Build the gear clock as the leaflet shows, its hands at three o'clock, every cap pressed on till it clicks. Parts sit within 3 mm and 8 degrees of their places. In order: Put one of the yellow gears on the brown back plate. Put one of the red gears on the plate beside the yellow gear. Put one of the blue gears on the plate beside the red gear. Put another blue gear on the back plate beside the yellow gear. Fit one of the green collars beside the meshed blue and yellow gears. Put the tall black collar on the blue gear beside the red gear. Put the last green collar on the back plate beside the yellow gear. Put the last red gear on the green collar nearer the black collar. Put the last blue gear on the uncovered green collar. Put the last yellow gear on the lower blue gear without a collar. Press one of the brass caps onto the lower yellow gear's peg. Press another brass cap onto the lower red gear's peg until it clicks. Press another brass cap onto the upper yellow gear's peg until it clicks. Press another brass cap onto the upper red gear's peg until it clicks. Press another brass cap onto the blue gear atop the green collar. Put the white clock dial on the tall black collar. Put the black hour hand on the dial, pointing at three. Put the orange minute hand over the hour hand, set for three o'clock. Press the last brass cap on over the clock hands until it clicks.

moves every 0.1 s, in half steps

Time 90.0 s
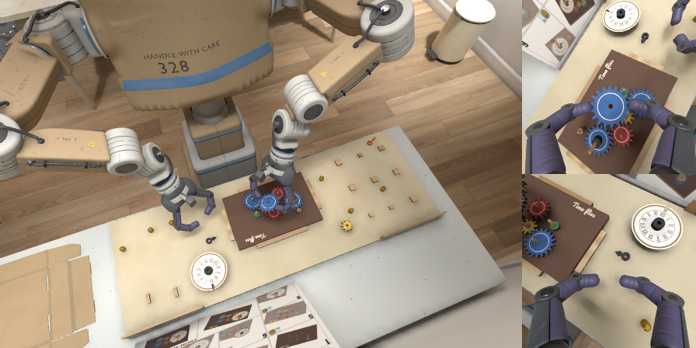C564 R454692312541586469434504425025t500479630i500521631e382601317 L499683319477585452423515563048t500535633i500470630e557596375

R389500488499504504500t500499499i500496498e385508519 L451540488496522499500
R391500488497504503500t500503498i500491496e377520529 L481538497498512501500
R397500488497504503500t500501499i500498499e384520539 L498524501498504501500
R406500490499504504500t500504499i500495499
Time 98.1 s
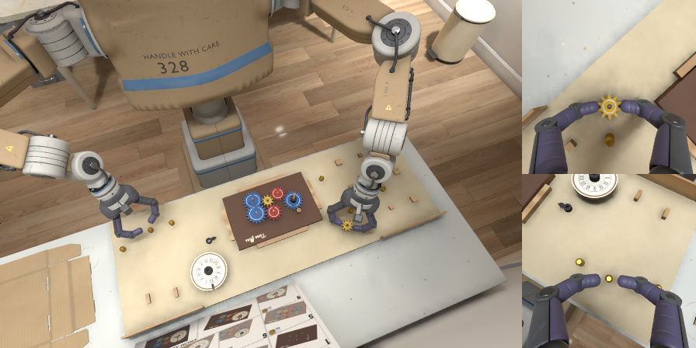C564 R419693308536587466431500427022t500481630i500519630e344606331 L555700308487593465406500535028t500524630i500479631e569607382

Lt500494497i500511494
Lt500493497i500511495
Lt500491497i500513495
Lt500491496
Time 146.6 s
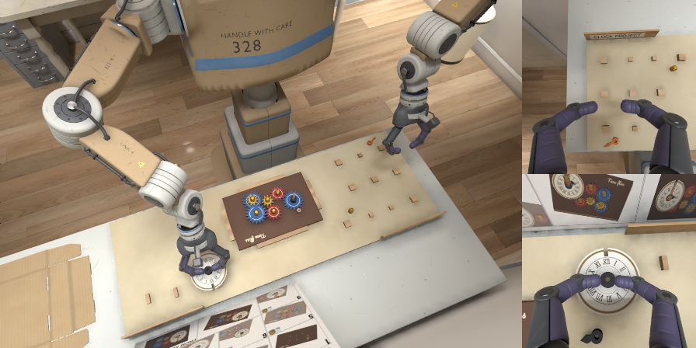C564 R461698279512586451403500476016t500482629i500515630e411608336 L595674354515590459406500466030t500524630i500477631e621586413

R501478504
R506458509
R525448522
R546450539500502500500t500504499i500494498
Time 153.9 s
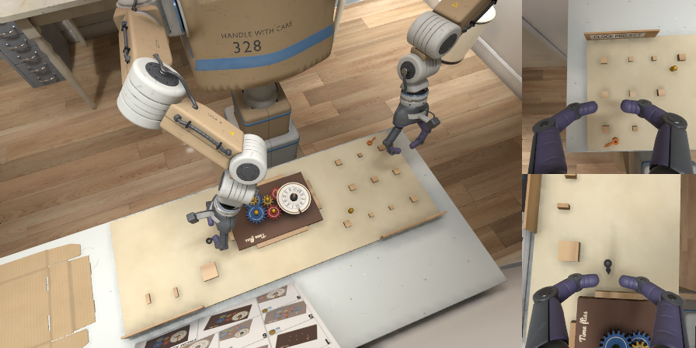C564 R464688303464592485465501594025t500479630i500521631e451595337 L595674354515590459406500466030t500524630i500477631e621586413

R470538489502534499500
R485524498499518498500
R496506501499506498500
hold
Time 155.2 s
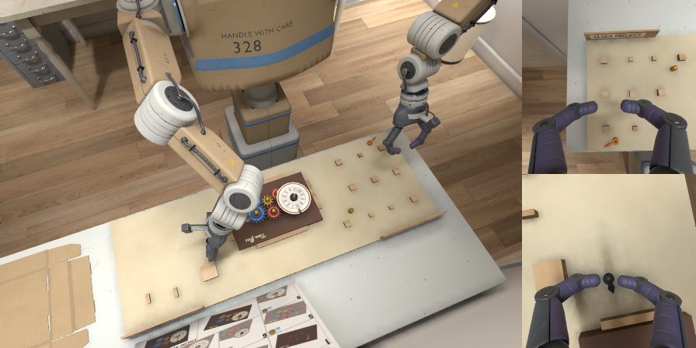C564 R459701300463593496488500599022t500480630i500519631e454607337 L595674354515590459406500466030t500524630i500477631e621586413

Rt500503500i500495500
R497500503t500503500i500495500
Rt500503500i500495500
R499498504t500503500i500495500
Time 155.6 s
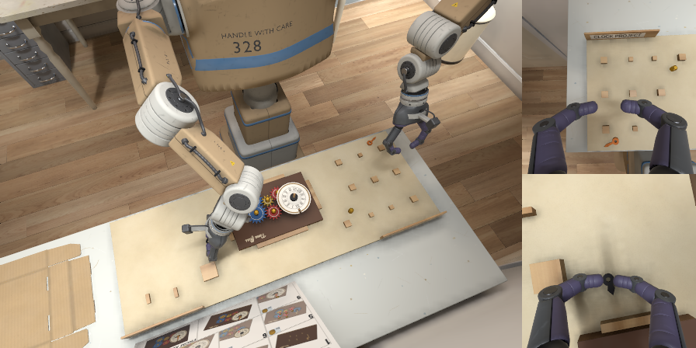C564 R459702300463593496488500599011t500485630i500513631e454607337 L595674354515590459406500466030t500524630i500477631e621586413

Rt500503500i500495500
Rt500501499i500496498
Rt500502498i500495497
Rt500504497i500493496
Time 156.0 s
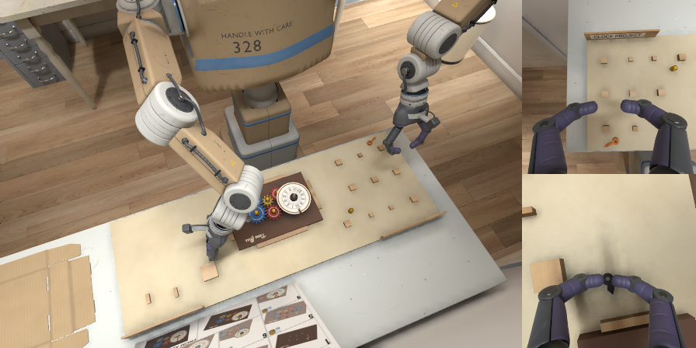C564 R459702300463593496488500599010t500485630i500511631e454607337 L595674354515590459406500466030t500524630i500477631e621586413

Rt500505498
hold
Rt500506497i500492496
Rt500505498i500493497
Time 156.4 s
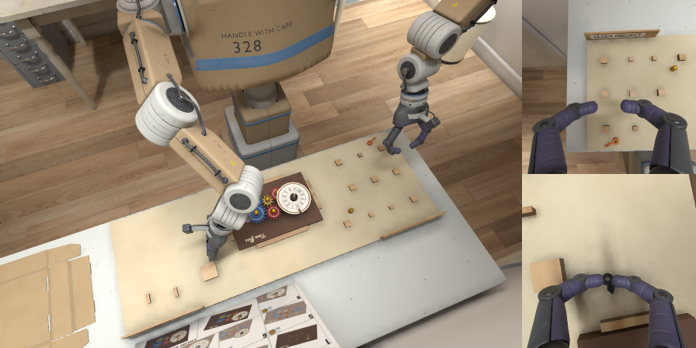C564 R459702300463593496488500599009t500485630i500511631e454607337 L595674354515590459406500466030t500524630i500477631e621586413

Rt500506497i500491496 L497498503500498500500t500499500i500501500
R497496503t500505497i500493496 L493500512500486500500t500496498i500504498
R497492503t500506497i500492496 L487502522498472499500t500499500i500501500
R497480503500494500500t500505497i500493496 L481506528498460499500t500497499i500504499
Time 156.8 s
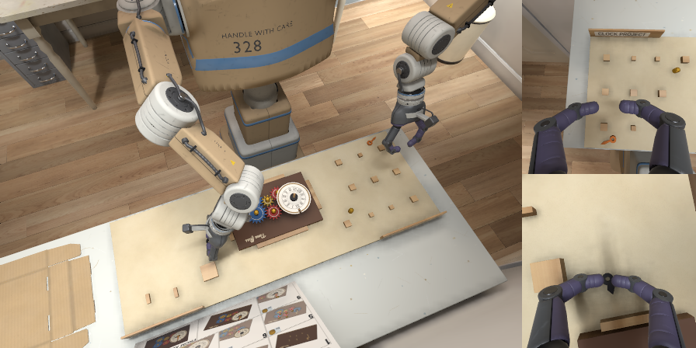C564 R459701300463593496488500599009t500485630i500511631e454607337 L594675356519590460410500457026t500521629i500479630e619585410

R499468504500486500500 L478510533498450499500t500496498i500507497
R504462507500474500500 L477512537499444498500t500494497i500509496e420478434
R511462511500460500500 L475516540499438498500t500502501i500498501e401468433
R521464517500448500500 L477516539499436496500e401480440
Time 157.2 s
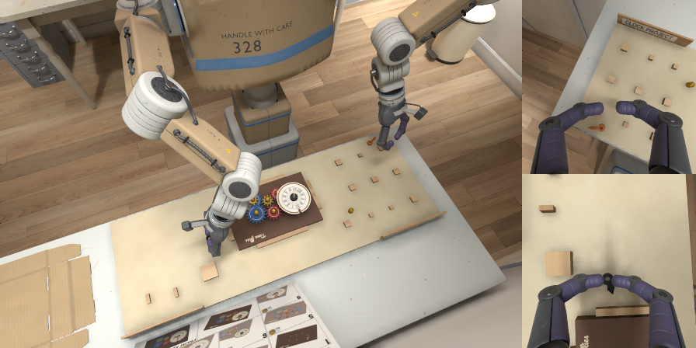C564 R461695301464593489469500595009t500485630i500511631e450599336 L590678363534589469433500426015t500517628i500485627e603581398

R530466521500440500500 L477518539499436496500e410494450
R539470523502438499500t500506496i500491495 L479524539499438498500e421504459
R544472525502434501500t500507496i500490494 L481526536499436498500
R546478525500434500500t500508495i500489493 L482530534499436498500
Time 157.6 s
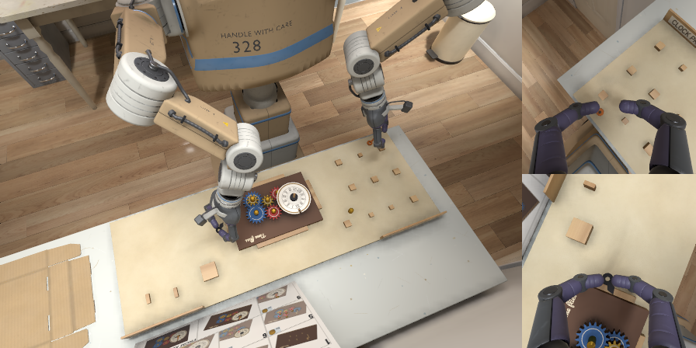C564 R467689304471593476435500576009t500485630i500511631e449590338 L587682371545588484467500406026t500522630i500480630e587581389

R546480525500434500500t500509495i500487493e490482503 L483534529499438496500e454530475
R546482525502436499500i500486492e485494498 L487534522501442496500e459528480
R546484525500434500500e482500496 L490532515501446498500e477534483
R547486527500432500500t500510494 L494530510500454500500
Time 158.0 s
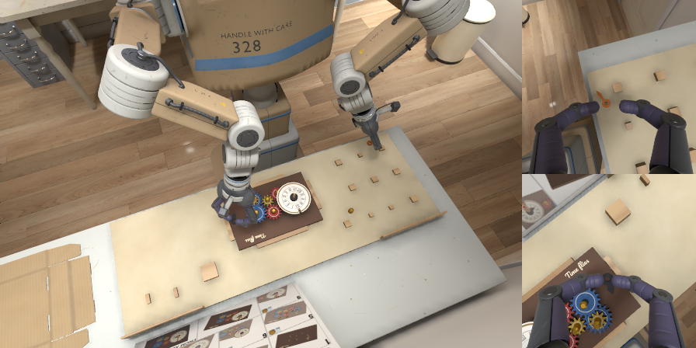C564 R479685309488593465405499531009t500485631i500511631e446587338 L584691377549587508515500401026t500522630i500479630e579588384

R547486527500434500500 L500526506499464498500
R548486524500436500500 L501514504499480498500
R548490524502434499500
R548490524502434499500 L499498502
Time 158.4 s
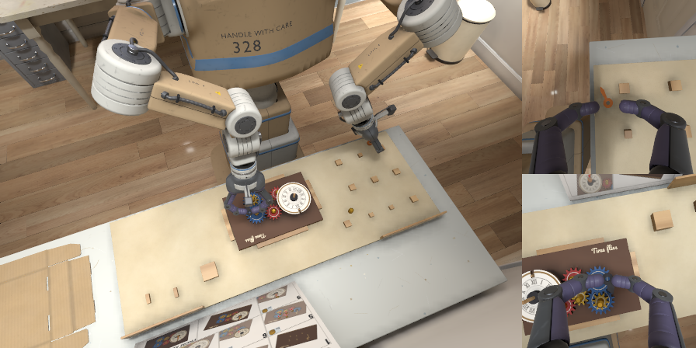C564 R489683314505593463401499484009t500485631i500511631e444585338 L584695377548586516532500405026t500522630i500479630e579593383

R548490524500434500500
R548492524499434498500
R547494522499434498500
R547496522502434499500e494500500
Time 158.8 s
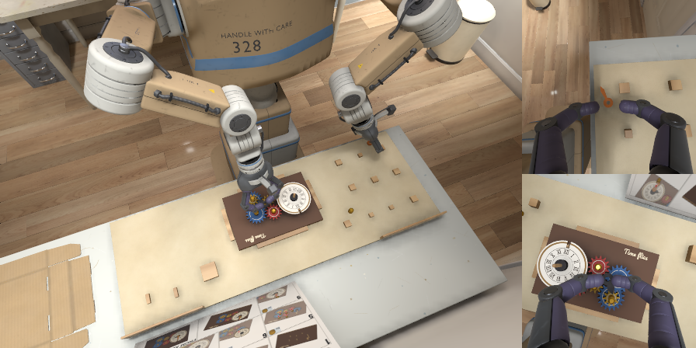C564 R500682319521593470420499440009t500485631i500511631e442584338 L583695377548586516532500405026t500522630i500479630e579593383

R547496522500432500500
R550496524500432500500
R547496522500434500500
R546500523502438499500
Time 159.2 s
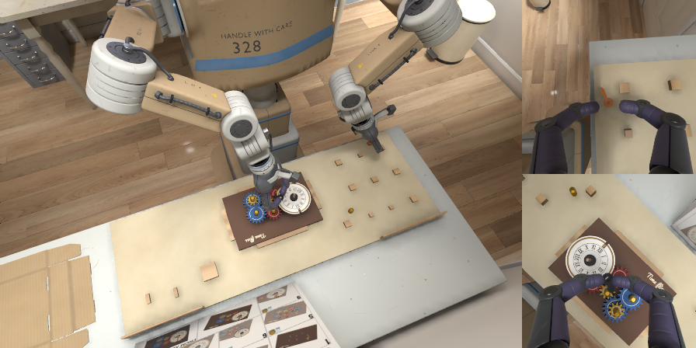C564 R511682324532593483458498409009t500485631i500511631e443585338 L583695377548586516532500405026t500522630i500479630e579593383

R543502520501442498500t500509495i500487493
R535504515499452498500t500508495i500489494
R524506512499462498500t500507495i500490494
R513504509500476500500t500506496i500491495
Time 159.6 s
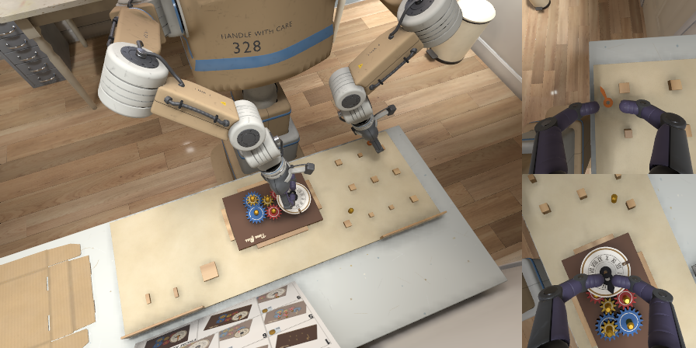C564 R519683327537593496493499400009t500485631i500511631e447587338 L583695377548586516532500405026t500522630i500479630e579593383

Rt500505497i500493497
hold
R499498502499502498500
Ri500493496
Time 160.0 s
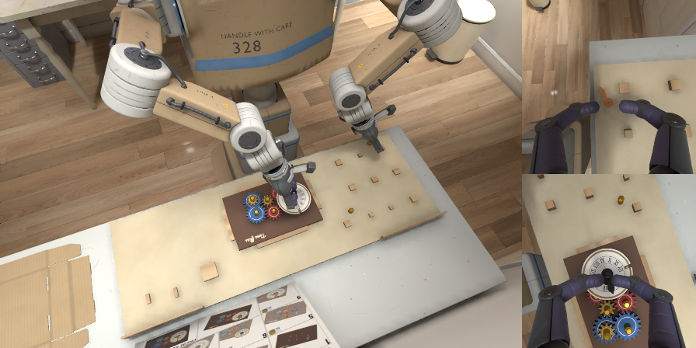C564 R519684328537593498497499400009t500485631i500511632e447587338 L583695377548586516532500405026t500522630i500479630e579593383

hold
R501496502
hold
L501498504
hold
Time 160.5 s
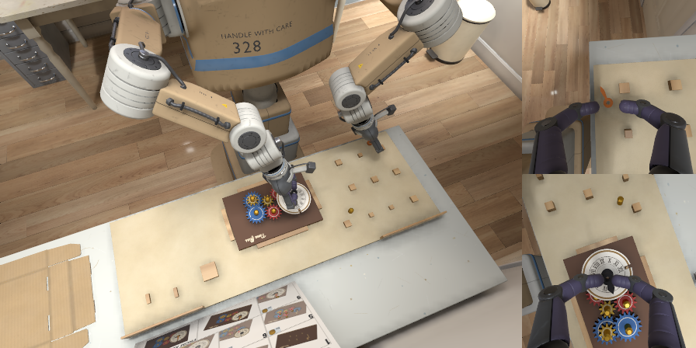C564 R519684328537593498496499400009t500485631i500511631e447587338 L584695377548586516532500405026t500522630i500479630e579593383

L501498504
hold
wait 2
R501500502498502501500 L501508504
R501500504498504501500 L502520506
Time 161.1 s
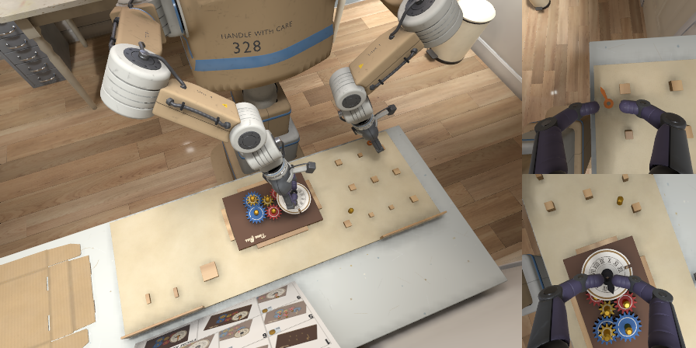C564 R519684328537593497496498400009t500485631i500511631e447587338 L584695378548586516532500405026t500522630i500479630e579593383

R501504504500504500500 L502526506
R501506502 L501524504t500494500i500505500
R498512501 L501518504
R499514502 L501510502i500505500
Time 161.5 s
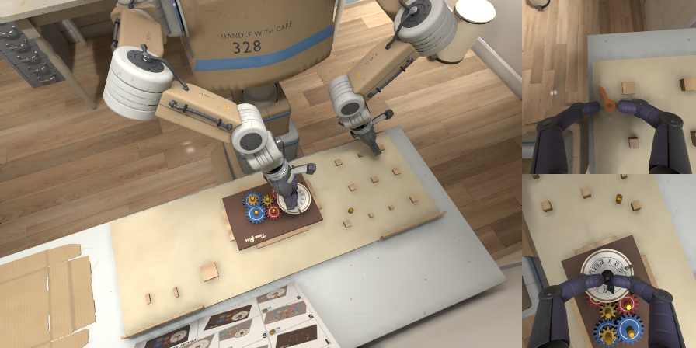C564 R519686328537593496494498400009t500485631i500511631e448589338 L584701378548586516532500405019t500518630i500482630e579598382

R499516502 L499504502t500497500i500505500
R499516502 Lt500498500i500505500
R499514502 Lt500498500i500505500
R499510502 Lt500497500i500505500
